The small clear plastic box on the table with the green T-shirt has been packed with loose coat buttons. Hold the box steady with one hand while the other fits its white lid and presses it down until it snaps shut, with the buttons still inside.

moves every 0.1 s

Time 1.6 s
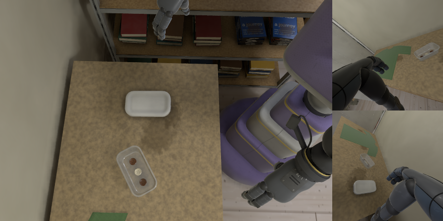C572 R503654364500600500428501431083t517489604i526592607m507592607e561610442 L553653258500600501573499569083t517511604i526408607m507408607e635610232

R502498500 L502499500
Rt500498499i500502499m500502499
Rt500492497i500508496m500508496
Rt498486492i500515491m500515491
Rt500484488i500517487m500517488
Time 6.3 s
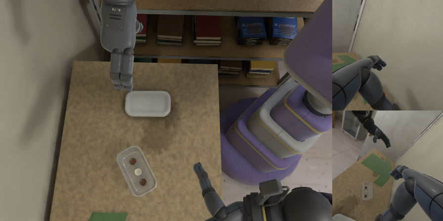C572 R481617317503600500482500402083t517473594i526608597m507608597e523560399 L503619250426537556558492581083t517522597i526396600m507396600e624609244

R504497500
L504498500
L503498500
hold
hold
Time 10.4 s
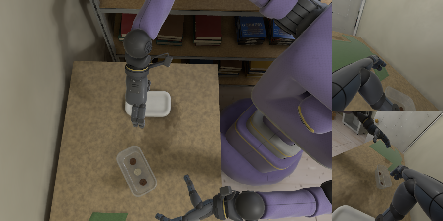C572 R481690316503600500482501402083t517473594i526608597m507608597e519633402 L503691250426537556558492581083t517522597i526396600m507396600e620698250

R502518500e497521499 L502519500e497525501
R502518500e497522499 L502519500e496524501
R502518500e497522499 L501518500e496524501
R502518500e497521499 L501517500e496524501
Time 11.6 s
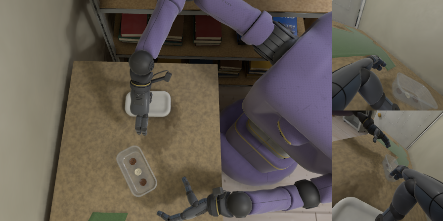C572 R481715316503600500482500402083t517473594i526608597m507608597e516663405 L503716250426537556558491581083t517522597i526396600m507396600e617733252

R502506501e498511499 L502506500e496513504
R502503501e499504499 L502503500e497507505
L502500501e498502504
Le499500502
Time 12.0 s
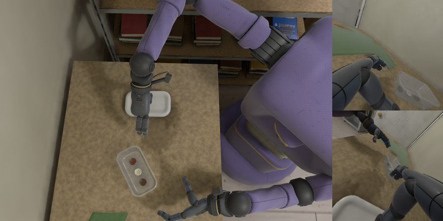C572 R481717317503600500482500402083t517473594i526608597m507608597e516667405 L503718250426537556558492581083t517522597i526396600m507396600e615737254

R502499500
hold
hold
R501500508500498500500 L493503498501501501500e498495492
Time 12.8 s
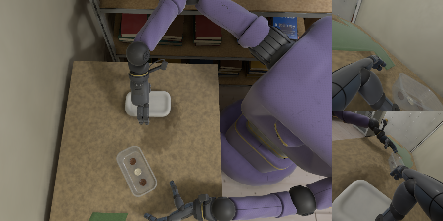C572 R481719328505600499494499400083t517473594i526608597m507608597e519675411 L491724247426530560560490579083t517522597i526396600m507396600e612730247

R500503520500494499500 L481509492503501503500e487476489
R502500511 L491504495e492485494
R502499504500499500500
hold
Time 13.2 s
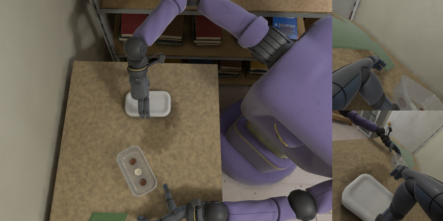C572 R481720332506600499498499400083t517473594i526608597m507608597e521680414 L487726245426528561561490579083t517522597i526396600m507396600e609724243

hold
R502499500
hold
hold
R502500501
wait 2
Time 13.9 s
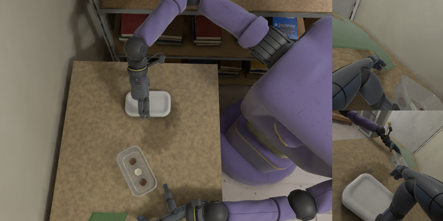C572 R481721332506600499497499400083t517473594i526608597m507608597e521680414 L487726245426528561561490579083t517522597i526396600m507396600e609724243

R501498500
hold
R502501500 L500499503500501501500
R503506500501500500500 L496500509501503501500e494489498
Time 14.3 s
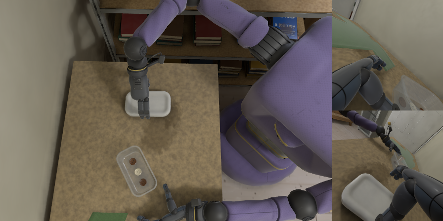C572 R481721332506600499497499400083t517473594i526608597m507608597e521679414 L487726246426528561561490578083t517522597i526396600m507396600e608724244

R503511500t500501500i500499500m500499500 L492501516501505500500t500499501i500503501m500502501e490481497
R503515500 L490502519501505500500t500495503i500505502m500503501e486477500
R503516500t500501501i500498501m500499501 L489502521501505500500t500497502i500503502m500503502e485476505
R503514500t500504503i500496502m500498501 L490501520500505500500i500502501m500501500e484476509
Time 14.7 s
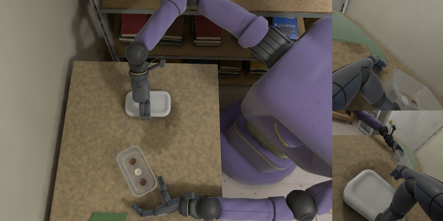C572 R481727332506600500498500400083t517474594i526607597m507607597e521680414 L482728254431526567567489573083t517520599i526399601m507399601e603715244

R503512500t500502502i500500501m500501500 L492500518500505500500t500501500i500502502m500502502e485478512
R502510500t500502501i500497501m500499501 L494500516500504501500t500500501i500501500m500501500e486481517
R502507501t500500501i500499501m500499501 L497499512t500496502i500505502m500502501e489487516
R502502501t500501500i500498501 L500498507500501500500t500499500i500501500m500499500e495494510
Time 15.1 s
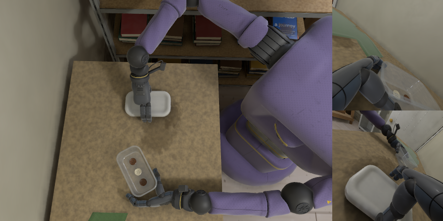C572 R481733332506600500498500400083t517476597i526605598m507605598e520680414 L478729260434526571571490570083t517519600i526401602m507401602e598708250

R502499500t500505502i500495502m500498501 Lt500497501i500503501m500501501e498498503
Rt500500499i500499500m500499500 Lt500501499i500499500m500499500
Rt500502501i500497501m500499500 L504497500t500492504i500510504m500511504
Rt500505503i500495502m500498501 Lt500490505i500511504
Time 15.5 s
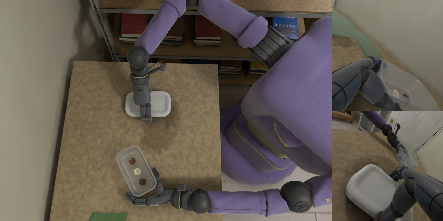C572 R481733332506600500498500400083t517478597i526603599m507603599e520681414 L478729261435526571571490569083t517516601i526404603m507404603e597707250

Rt500508504i500493502 Li500510503m500510503
Rt500500501i500493506m500493506 Lt500489502i500511501m500511501
Rt500506504i500492506m500492506 Lt501500500i500503501m500502501
Rt500506504i500491505m500491505 Lt500497501i500506501m500503501
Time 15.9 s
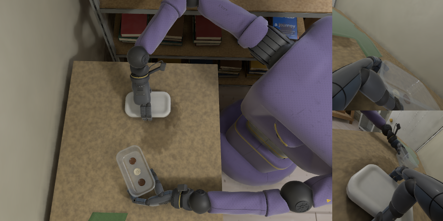C572 R481733332506600500497500400083t517483601i526597604m507597604e520681414 L478729261435526571571490569080t517508605i526413606m507413606e597707250

Rt500502501i500501500m500501500 Lt500491502i500508501m500504501
Rt500501499i500498500m500500499 Lt500488503i500509501
Rt500506501i500494501m500498500 Lt500485503i500513500m500508500
Rt500508502i500490502m500495501 Lt500487503
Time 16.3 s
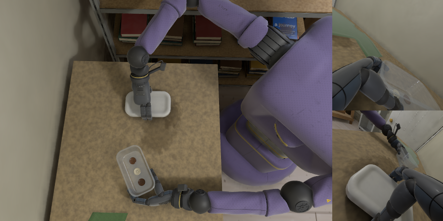C572 R481733332506600500498500400083t517484601i526596604m507596604e520681414 L478729261435526571571490569079t517507605i526413607m507413607e597707250

hold
Rt500508503i500489503m500494502
hold
hold
hold
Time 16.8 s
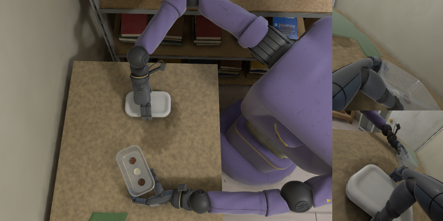C572 R481733332506600500498500400083t517485602i526595605m507595605e520681414 L478729261435526571571490569079t517508605i526413606m507413606e597707250

hold
R502489500501501500500
R502479498502504500500
R500471490502508499500
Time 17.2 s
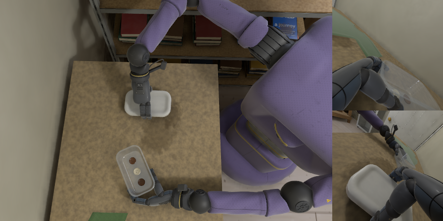C572 R481727331506600501493502400083t518486603i526595605m507595605e520680414 L478729261435526571571490569079t517508605i526413606m507413606e598707250

R498469482502512499500
R497469473503515498500
R497470469504516498500
R496473466504517498500
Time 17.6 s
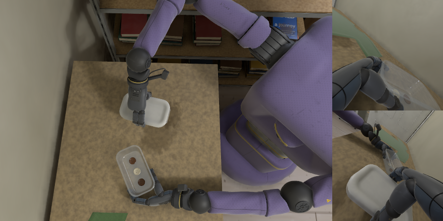C572 R479715319510599505472507404083t518486603i526595605m507595605e516667406 L478729261435526571571490569079t517508605i526413606m507413606e598707250

R495476465503518498500t498507501
R495482465503518498500
R496487465503517498500
R496492466503517498500
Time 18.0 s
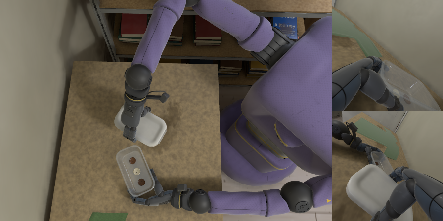C572 R477708304515599507448513416083t517487602i526595605m507595605e514651390 L478729261435526571571490569079t517508605i526413606m507413606e597707250

R496494465503517498500
R495497464503518498500
R495498464504518498500
R495499465504517498500e497498453
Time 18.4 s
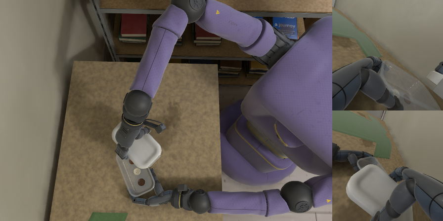C572 R474708289520598508428520433083t517487602i526595605m507595605e513643370 L478729261435526571571490569079t517508605i526413606m507413606e597707250

R495499466503517498500e494509457
R494502465503517498500e494515456
R495504464503516499500e493522456
R497506470503512499500e491531466
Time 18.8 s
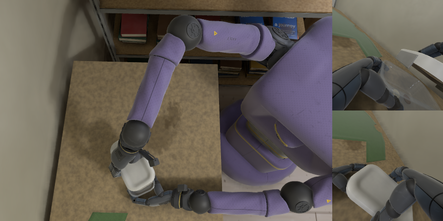C572 R471709273524597508415525453083t517487602i526595605m507595605e511648352 L478729260435526571571490569079t517508605i526413606m507413606e597707250

R498505479502509499500e490534477
R499502490i500488503m500493502e494526488
hold
Lt499487503
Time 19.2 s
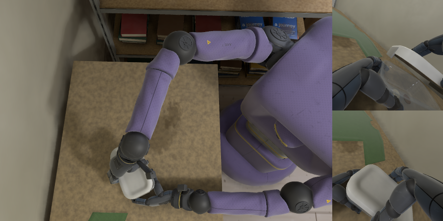C572 R470711269526596507413526459083t517487602i526595605m507595605e508658347 L478729260435526571571490569079t517508605i526413606m507413606e597707250

hold
hold
R501498501500501500500
R501501501499501501500
R500506501498500502500
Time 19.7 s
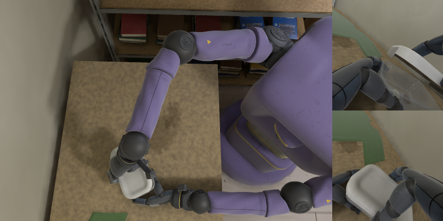C572 R470711269525597507412525459083t517487602i526595605m507595605e508658348 L478729261435526571571490569079t516508605i526413606m507413606e597707250

R501510502
R502510502499500501500
R504508501500500501500
R505506501501500501500t497506501
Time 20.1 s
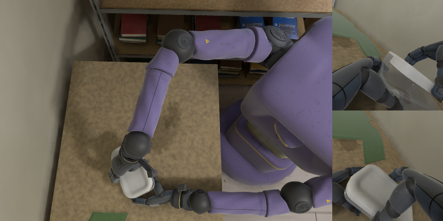C572 R470716270523597505412523458083t517487602i526595605m507595605e507659349 L478729261435526571571490569079t516508605i526413606m507413606e597707250

R506504501502500502500
R507502501501500504500
R507502501498500506500
R507503502496501509500
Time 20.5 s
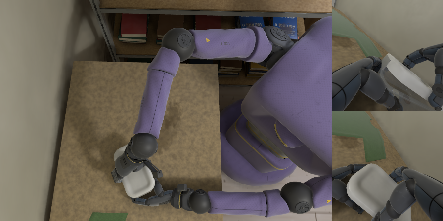C572 R472718270518598505411518459083t516487602i526596605m507596605e507658351 L478729261435526571571490569079t516508605i526413606m507413606e598707250

R507503501495501510500 Lt501488503m500509501
R507503500495500510500
R506503499496499508500
R505503499499499506500t499505501i500487502m500492501
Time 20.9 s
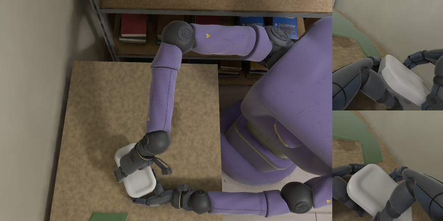C572 R473719270503600498409502459083t516487602i526596605m507596605e507656354 L478729261435526571571490569080t515508605i526413606m507413606e598707249

R504503498501499504500
R503503499503499503500
R502502500
Lt502488503
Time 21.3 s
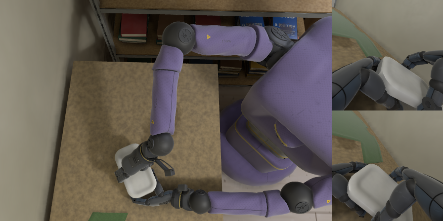C572 R473721270498600500409498458083t517487602i526595605m507595605e508656353 L478729260435526571571490569079t516508605i526413606m507413606e598707250

hold
hold
R502501500t499513503i500482503m500490502
R502504500t499519504i500478503m500487503
R502506500
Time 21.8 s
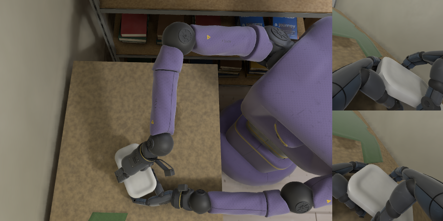C572 R473721270498600500409498458083t517486602i526594605m507594605e508656353 L478729261435526571571490569079t516508605i526413606m507413606e598707250

R502509501
R503511501t500520504
R503514501
R502516501t501523504m500489502
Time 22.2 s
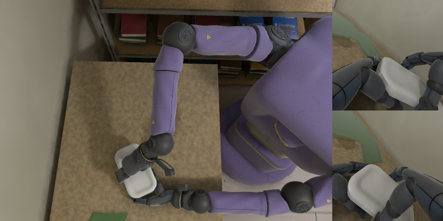C572 R473722270497600499409497458083t516486602i526594605m507594605e507656353 L478729261434526571571490569079t516508605i526413606m507413606e598708250

R502517501
R502518501 L502497501
R502519501 Lt503490503
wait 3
L502499500500500500500t503492502i500516501m500512501
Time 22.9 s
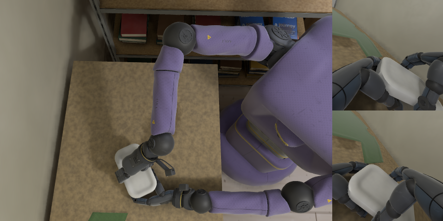C572 R473722270497600498409497458083t516487603i526595605m507595605e507657353 L479729261434526571571490569078t517505606i526411606m507411606e598708250

hold
hold
hold
R501514502 Lt501495501i500510501m500507501
R501510502t501516503i500484503m500491502 Lt500499500i500502500m500501500
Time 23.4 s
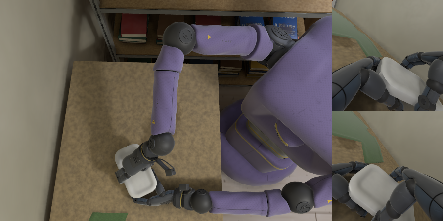C572 R473722270498600499409498458083t516487603i526596604m507596604e507657353 L479729261434526571571491569079t518506606i526411606m507411606e598709249

R501507501502501499500t500505501i500494501m500497501 Lt500502500i500498500m500498500
R500504501t500498499i500500499m500500499 L502498500t500504499i500496500m500496500
R500502501t500495498i500502499m500502499 L502497499t500507497i500492498m500492498
R501499501t500494497i500504497m500504497 L502495497500499499500t499515492i500488493m500489494
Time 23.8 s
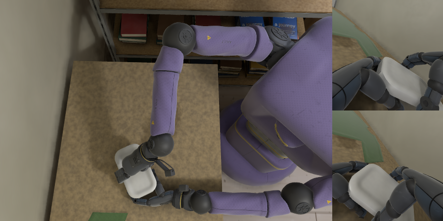C572 R473722270499600500409499458083t516485602i526598603m507598603e508656352 L478729260434526571571491569083t517510604i526407606m507407606e598708249

R502493501t502488492i500510493m500510493 L506494493500498499500t498516491i500491495m500491495e503494487
R502486500i500510492m500510493 L510494489500497499500t498513492e507494477
R502481500t500494495i500505496m500505496 L512494486500496500500t500508493e509496475
R502480500t499499499i500500499m500499500 L512494486501496500500t501500500e510503479
